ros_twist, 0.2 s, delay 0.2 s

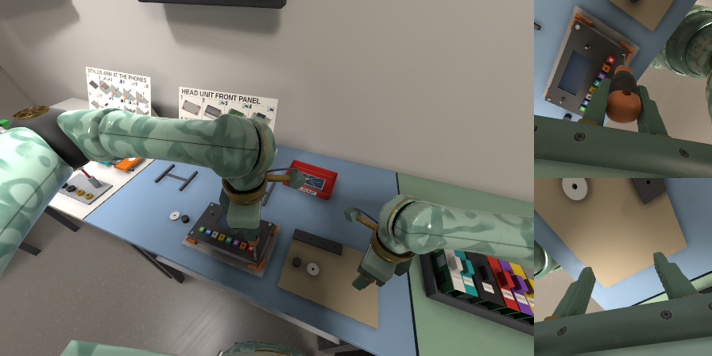R 318 -207 97, -1 -1 -100, 83 -56 -1, 73. L 339 61 210, 0 -1 -100, -100 -5 0, 31. Base. Camera 139 8 573, 69 7 -72, 10 -100 0

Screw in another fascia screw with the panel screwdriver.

right_twist: {linear: {x: 0.000, y: 0.000, z: 0.000}, angular: {x: 0.00, y: 0.00, z: 0.00}}
right_gripper: {position: 0.073}
left_twist: {linear: {x: 0.004, y: -0.005, z: 0.028}, angular: {x: 0.00, y: 0.02, z: 1.23}}
left_gripper: {position: 0.000}
cmd_vel: {linear: {x: 0.000, y: 0.000}, angular: {z: 0.00}}
